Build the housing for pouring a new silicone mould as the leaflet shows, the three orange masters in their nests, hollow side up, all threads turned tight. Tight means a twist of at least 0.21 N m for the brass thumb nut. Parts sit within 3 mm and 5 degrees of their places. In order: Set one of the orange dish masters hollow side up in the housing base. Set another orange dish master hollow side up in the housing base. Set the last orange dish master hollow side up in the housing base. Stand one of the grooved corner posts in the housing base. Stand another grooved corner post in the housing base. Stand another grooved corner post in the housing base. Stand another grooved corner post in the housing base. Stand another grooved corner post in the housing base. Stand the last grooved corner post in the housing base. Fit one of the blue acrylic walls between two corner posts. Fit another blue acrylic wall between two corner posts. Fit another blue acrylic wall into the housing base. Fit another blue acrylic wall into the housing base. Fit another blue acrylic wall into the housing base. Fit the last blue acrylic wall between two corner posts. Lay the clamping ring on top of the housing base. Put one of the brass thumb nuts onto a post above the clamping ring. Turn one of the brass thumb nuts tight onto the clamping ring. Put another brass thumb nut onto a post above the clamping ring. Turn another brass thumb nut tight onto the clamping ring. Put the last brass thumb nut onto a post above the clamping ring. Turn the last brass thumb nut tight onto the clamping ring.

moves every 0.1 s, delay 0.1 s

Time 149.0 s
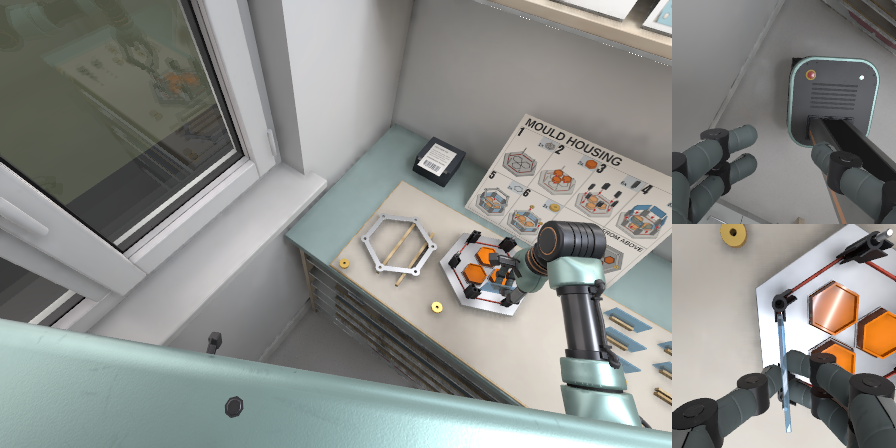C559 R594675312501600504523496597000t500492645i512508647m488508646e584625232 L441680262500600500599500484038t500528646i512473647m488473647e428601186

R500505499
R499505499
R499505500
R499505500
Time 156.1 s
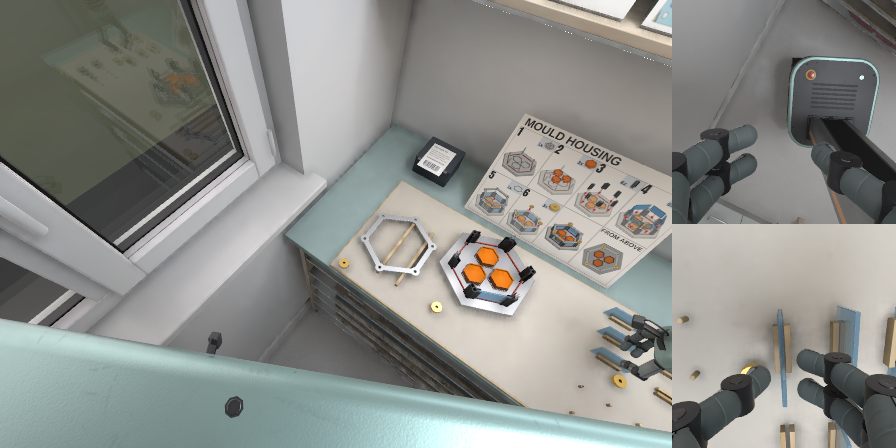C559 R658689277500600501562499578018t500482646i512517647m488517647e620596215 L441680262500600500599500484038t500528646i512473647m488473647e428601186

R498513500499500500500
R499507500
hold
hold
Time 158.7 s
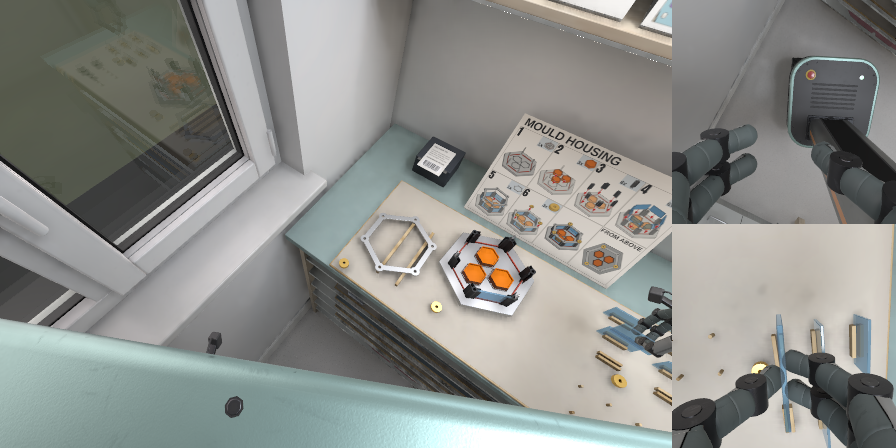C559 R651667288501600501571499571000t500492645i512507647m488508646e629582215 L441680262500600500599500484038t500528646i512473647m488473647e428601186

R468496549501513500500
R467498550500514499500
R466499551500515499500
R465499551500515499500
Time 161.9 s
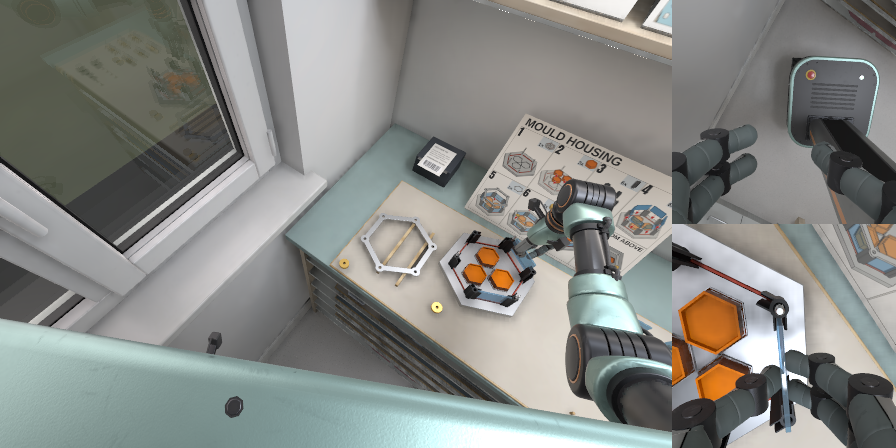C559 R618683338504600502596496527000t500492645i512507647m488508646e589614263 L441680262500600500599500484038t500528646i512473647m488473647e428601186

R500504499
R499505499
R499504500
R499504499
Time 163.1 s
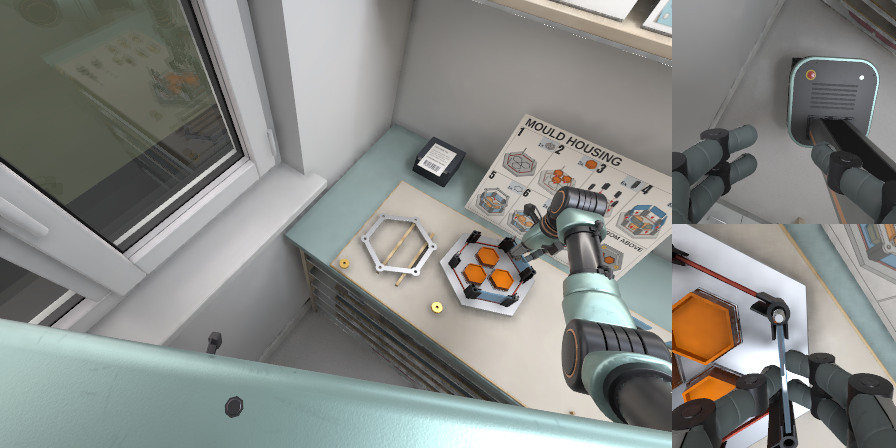C559 R618688338504600502596496527000t500492645i512507647m488508646e588614265 L441680262500600500599500484038t500528646i512473647m488473647e428601186

hold
R499499499
hold
hold
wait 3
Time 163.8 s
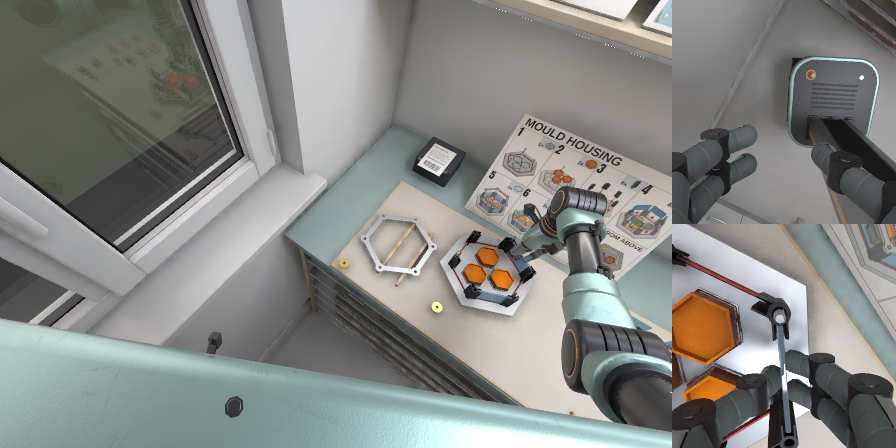C559 R618688338504600502596496527000t500492645i512507647m488508646e588614264 L441680262500600500599500484038t500528646i512473647m488473647e428601186

Rt500507497i500493497m500494498
Rt500499500i500499500m500499500
Rt500499500i500502500m500502500
Rt500498500i500503500m500503500
Rt500497500i500504500m500504500
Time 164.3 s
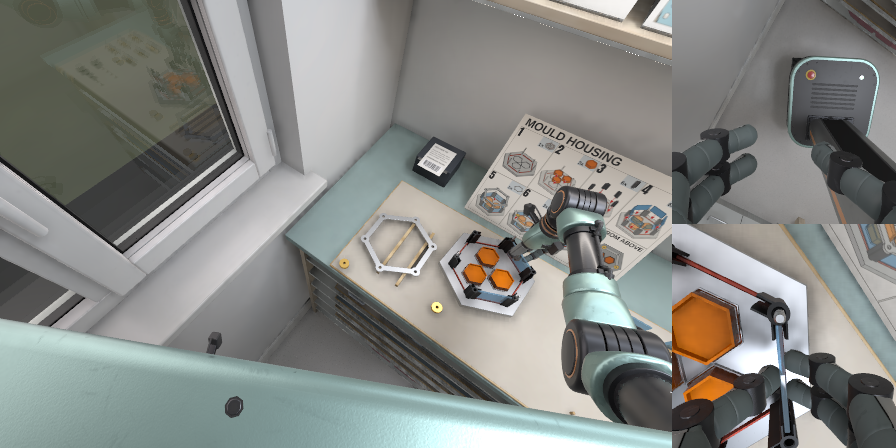C559 R618688338504600502596496527001t500490645i512508647m488508647e588614264 L441680262500600500599500484038t500528646i512473647m488473647e428601186

Rt500492500i500509500m500508500
Rt500493500m500506500
Ri500505500
Rm500502500
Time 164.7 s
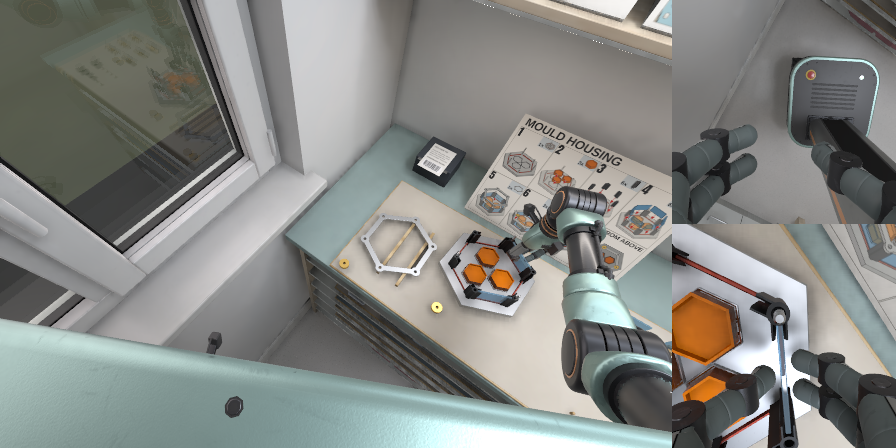C559 R618688338504600502596496527016t500483645i512516647m488515646e588614264 L441680262500600500599500484038t500528646i512473647m488473647e428601186

hold
hold
R500498499
R500492499
R500481498500500501500
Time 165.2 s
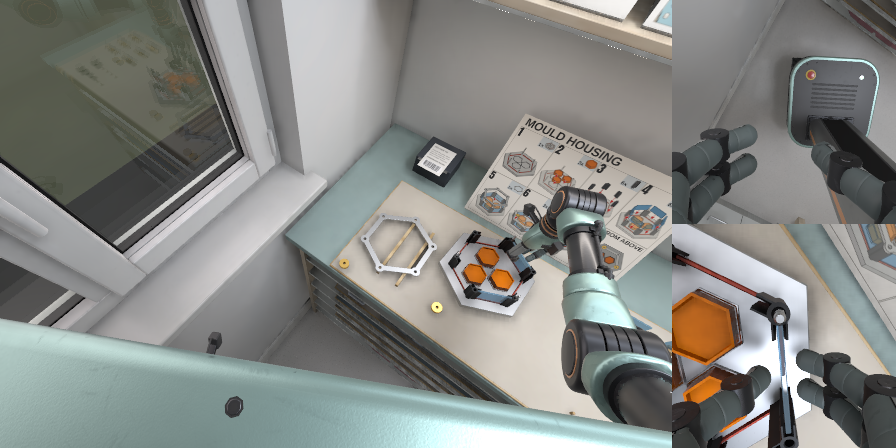C559 R618688338504600502596496527018t500482645i512517647m488517646e588614264 L441680262500600500599500484038t500528646i512473647m488473647e428601186

R503475495500499501500
R508476490499497500500
R517483481499494501500
R528490470500490501500
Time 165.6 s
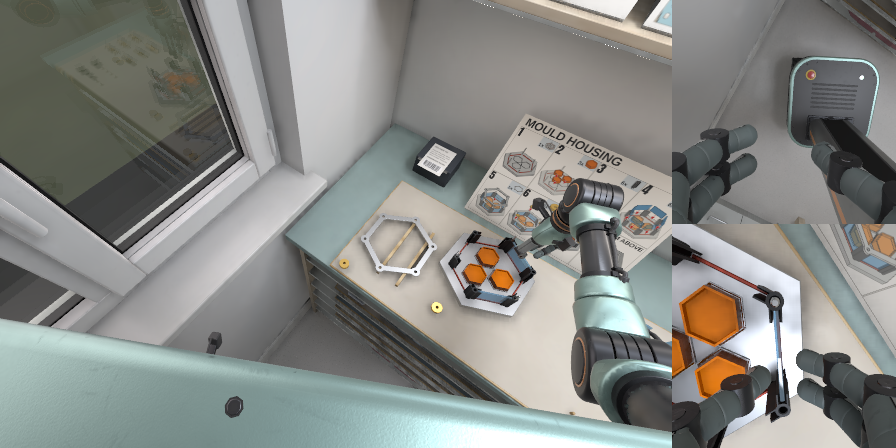C559 R621679335503600501595497530018t500482645i512517647m488517646e593614259 L441680262500600500599500484038t500528646i512473647m488473647e428601186

R535495462500487501500
R538497459500486501500
R539498458499486501500
R539499458499485500500
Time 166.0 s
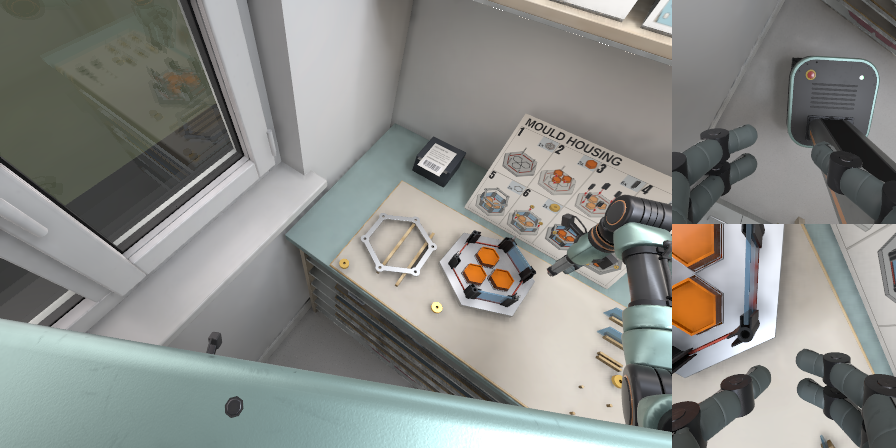C559 R635677320501600501588498547018t500482645i512517647m488517646e606611244 L441680262500600500599500484038t500528646i512473647m488473647e428601186

R539499458500485500500
R538499459500486500500
R538500460500486501500
R538500460499486501500
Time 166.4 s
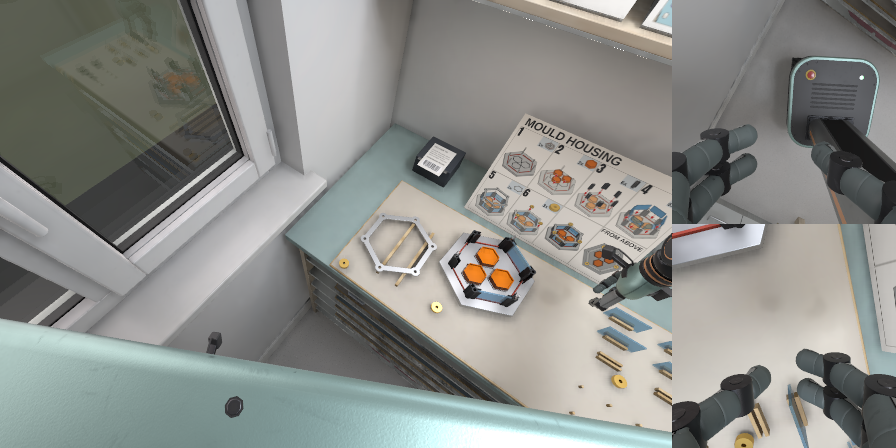C559 R652677303501600501576499564018t500482645i512517647m488517646e617602231 L441680262500600500599500484038t500528646i512473647m488473647e428601186

R533504464499487500500
R527512470500490500500
R517518480500493500500
R509519489499496500500
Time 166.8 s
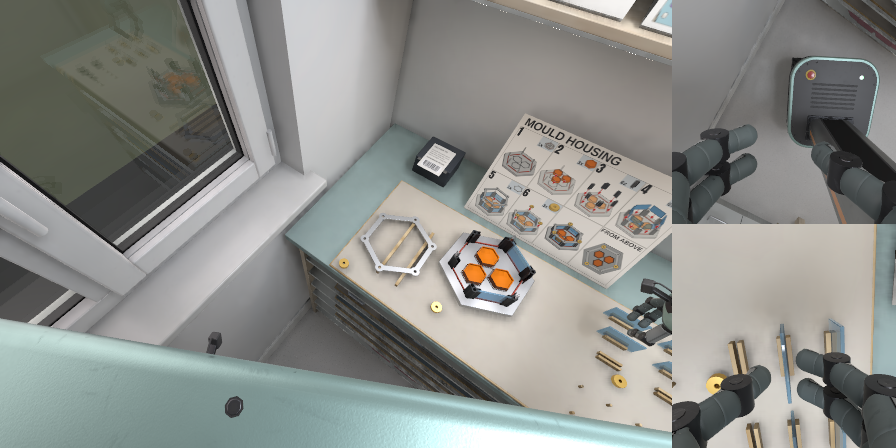C559 R665681289499600501565500576018t500482645i512517647m488517646e620598228 L441680262500600500599500484038t500528646i512473647m488473647e428601186

R502514497
R500506499
hold
R499499499
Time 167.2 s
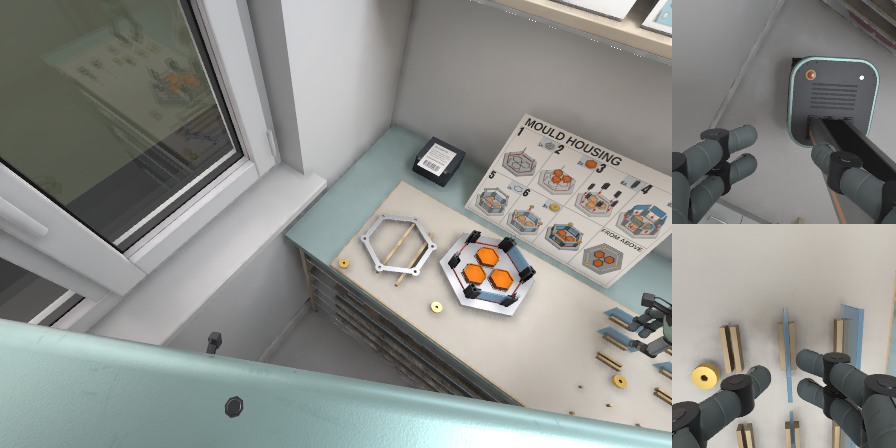C559 R667686287499600500563501578018t500482645i512517647m488517646e619600230 L441680262500600500599500484038t500528646i512473647m488473647e428601186

hold
R498503501
R499510503500499500500
R499515504
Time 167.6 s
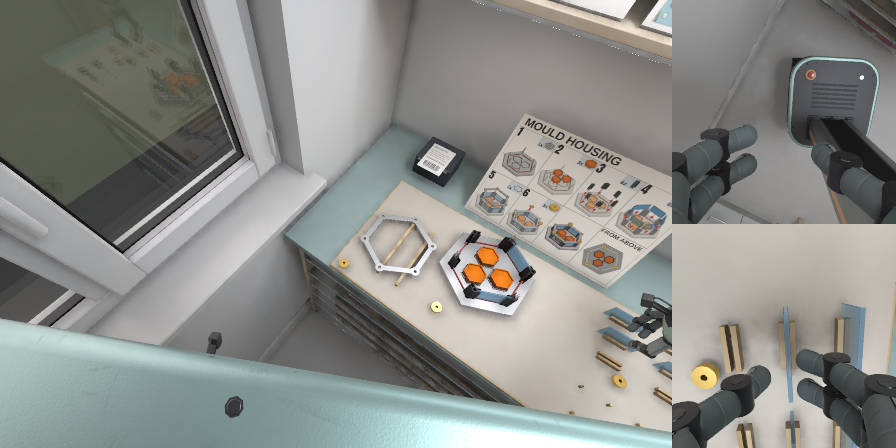C559 R667687287499600500563500578018t500482645i512517647m488517646e618601232 L441680262500600500599500484038t500528646i512473647m488473647e428601186

R499515503500499499500
R499511501
hold
hold
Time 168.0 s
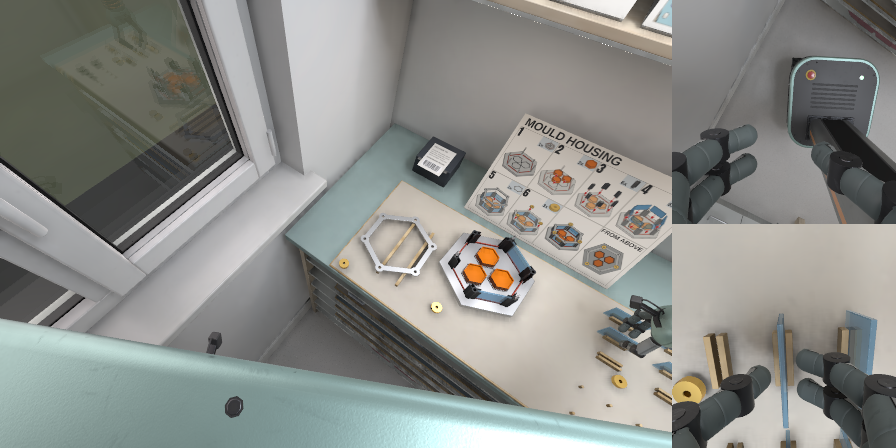C559 R667693288500600500562500579018t500482645i512517647m488517646e616603236 L441680262500600500599500484038t500528646i512473647m488473647e428601186

hold
hold
R499499500t500504500i500495499m500496500
Ri500494499
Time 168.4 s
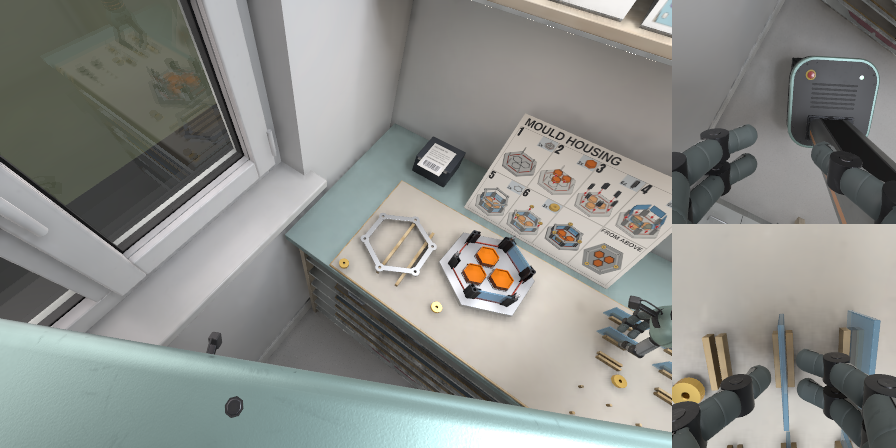C559 R667693288500600500562500579017t500482645i512516647m488516646e616603236 L441680262500600500599500484038t500528646i512473647m488473647e428601186

Rt500505500m500495500
Rt500505500i500495500m500495500
Rt500504500i500496500m500495500
Rt500505500i500496500m500495500
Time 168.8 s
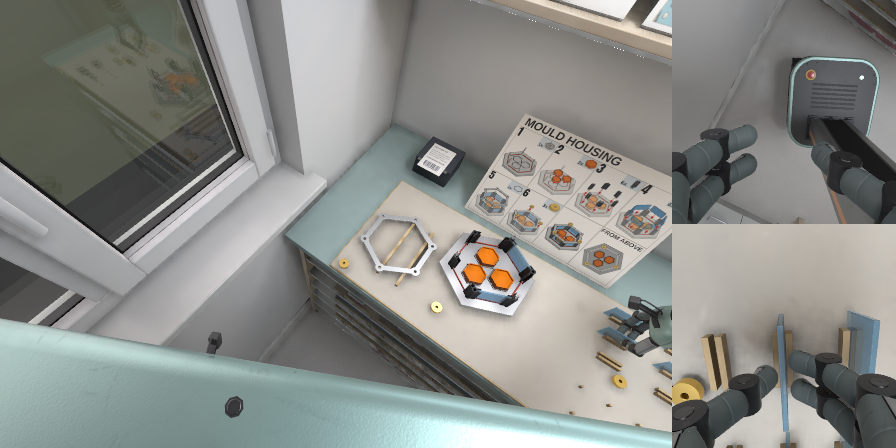C559 R667693288500600500562500579006t500488645i512510646m488511647e616603236 L441680262500600500599500484038t500528646i512473647m488473647e428601186

Rt500505500i500495500m500495500
Rt500500501m500495500
Rt500503499i500498499m500497499
Rt500509495i500494496m500494496
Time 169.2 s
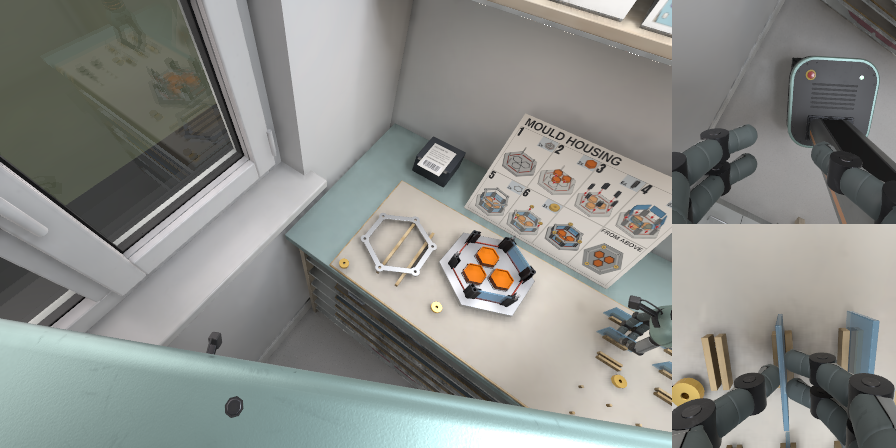C559 R667693288500600500562500579001t500489646i512507647m488508647e616603236 L441680262500600500599500484038t500528646i512473647m488473647e428601186

Rt500515492i500491495m500491495
Rt500515492i500490495m500490495
R499496500i500489495m500489495
R499484499
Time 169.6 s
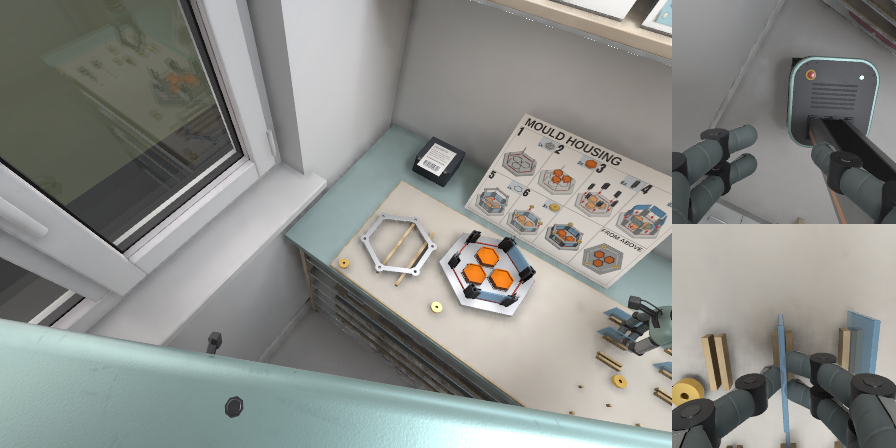C559 R667693288500600500562500579000t500492645i512508646m488507646e616603236 L441680262500600500599500484038t500528646i512473647m488473647e428601186

R499468499501500499500
R496453501501497499500
R491447503501494500500
R484453507500489501500
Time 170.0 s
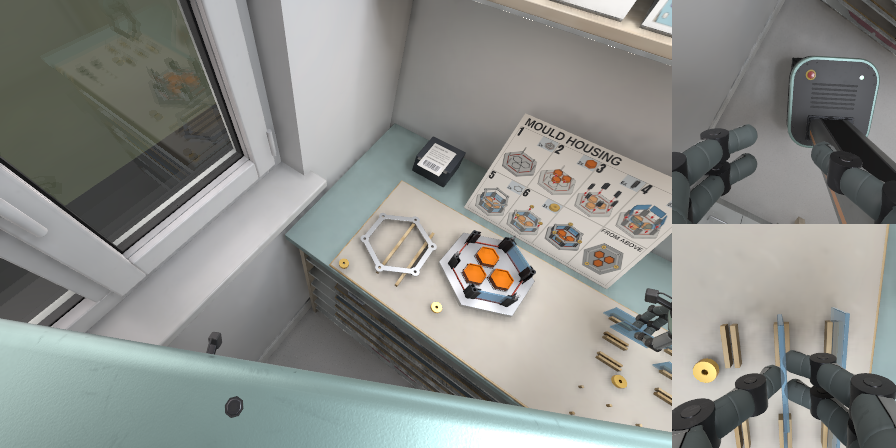C559 R666676289501600501558498581000t500492645i512507646m488507646e622595225 L441680262500600500599500484038t500528646i512473647m488473647e428601186

R477464511500484500500
R470479516500478500500
R465490519500474500500
R461496522501470501500
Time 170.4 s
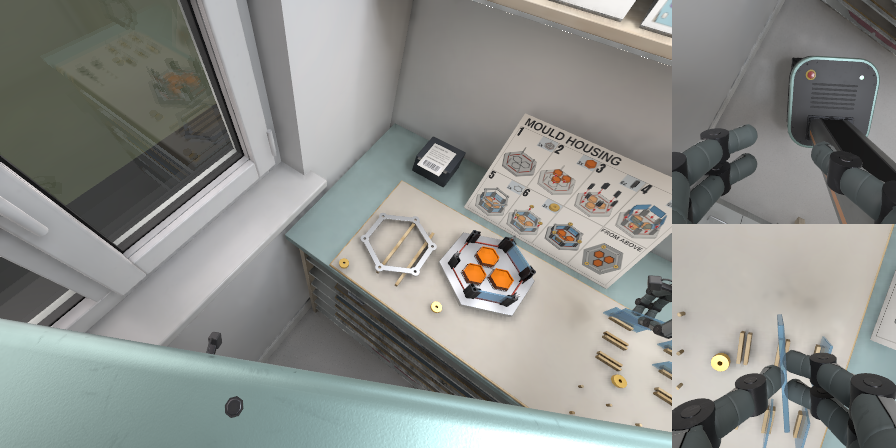C559 R654666295501600501531498595000t500492645i512507646m488507646e624592222 L441680262500600500599500484038t500528646i512473647m488473647e428601186

R459498522501468500500
R457499523501466500500
R458499523500467500500
R457499523500467500500
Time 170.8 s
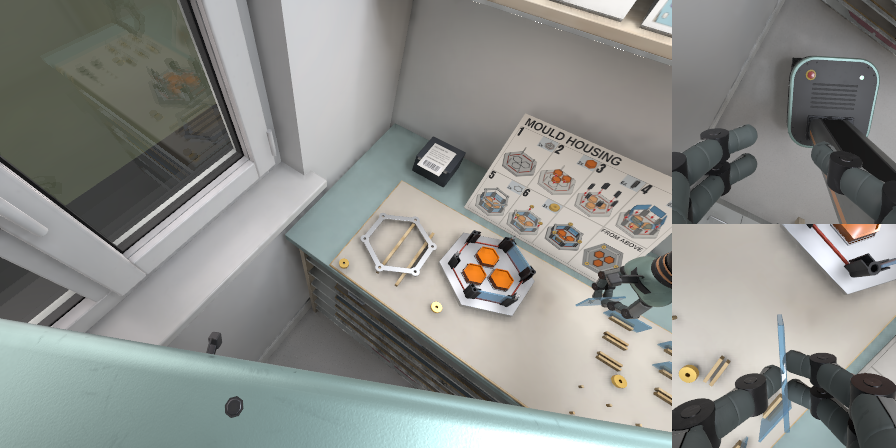C559 R637666305500600503484497599000t500492645i512507646m488507646e617602227 L441680262500600500599500484038t500528646i512473647m488473647e428601186

R457499524500467500500
R458500523501467501500
R461501521501470501500
R467506517500475500500
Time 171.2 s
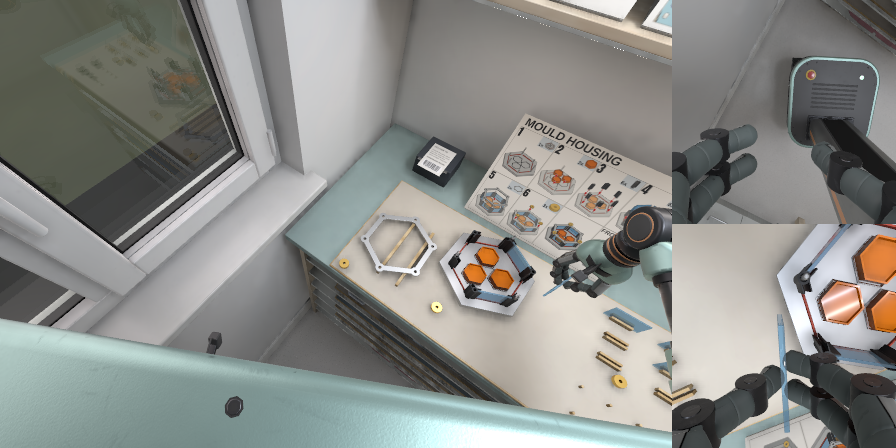C559 R620666315498600503441496581000t500492645i512507646m488507646e606612235 L441680262500600500599500484038t500528646i512473647m488473647e428601186

R475512513500481500500
R487518507501489500500
R495520502
R499513499
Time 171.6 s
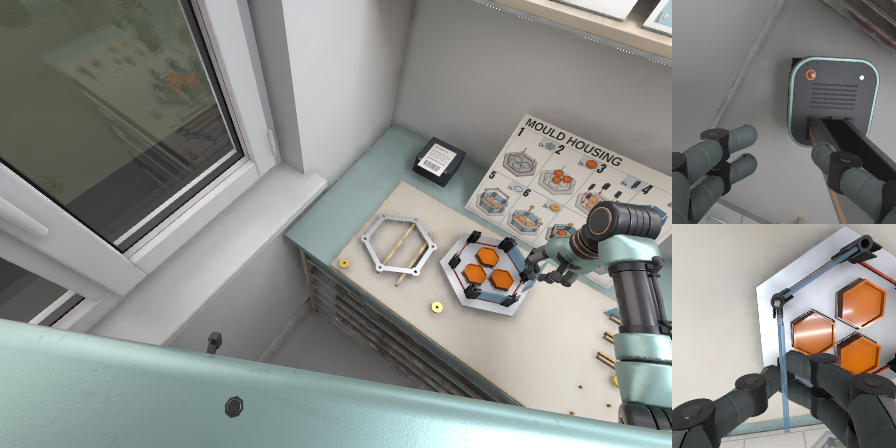C559 R613673318498600503427496568000t500492645i512507646m488507646e598617239 L441680262500600500599500484038t500528646i512473647m488473647e428601186

hold
R500499499
hold
R500499499
R500501499
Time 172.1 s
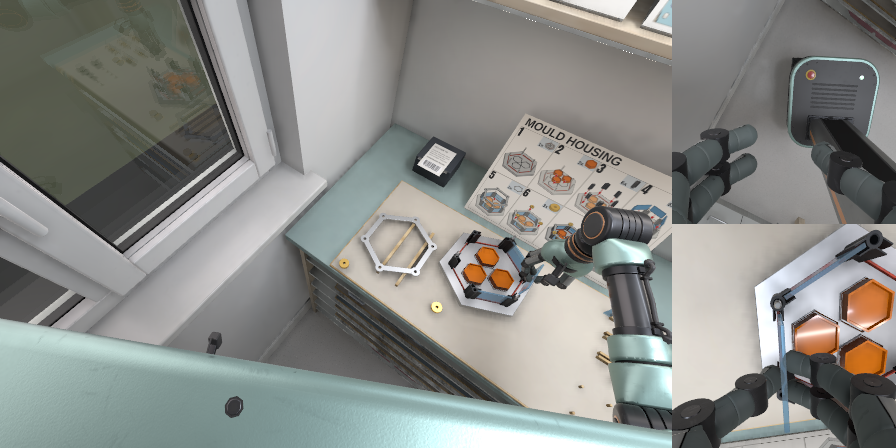C559 R613674318497600503427496569000t500492645i512507646m488507646e597618239 L441680262500600500599500484038t500528646i512473647m488473647e428601186

R500504498500500501500
R500505498
R500505499
R499504500
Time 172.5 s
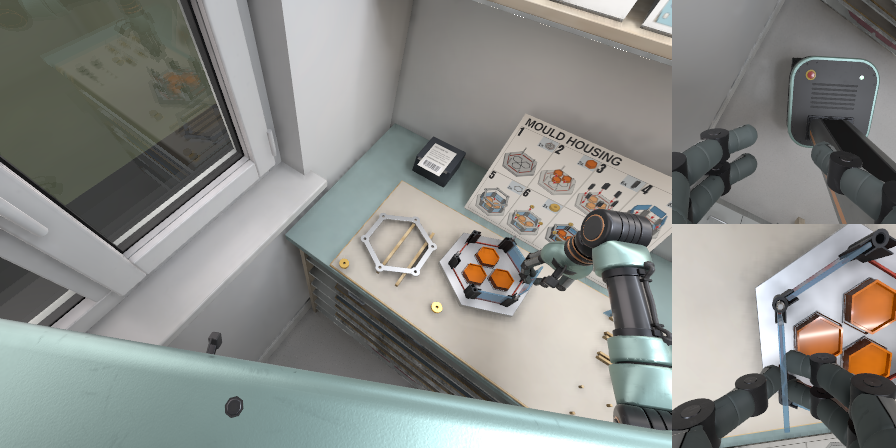C559 R614676318497600503427495569000t500492645i512507646m488507646e597618239 L441680262500600500599500484038t500528646i512473647m488473647e428601186

R499504500
R499504499
R499505499
R499505499
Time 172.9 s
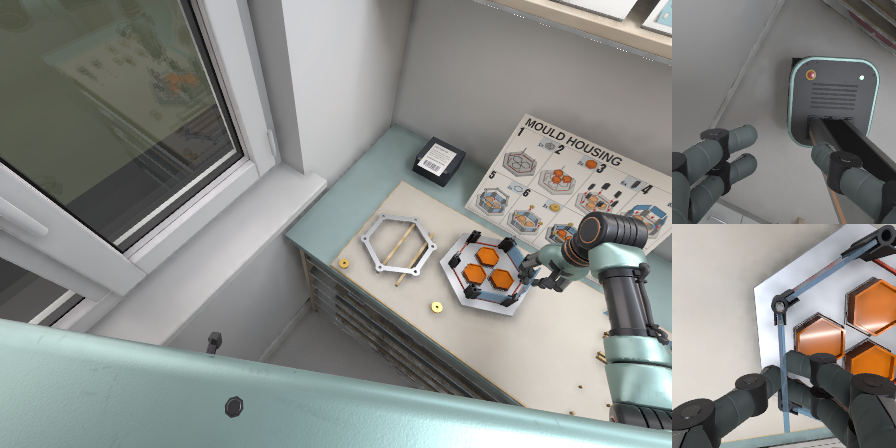C559 R614679318496600503427495569000t500492645i512507646m488507646e596618239 L441680262500600500599500484038t500528646i512473647m488473647e428601186

R500505500
R500505500
R499504499
R499504499
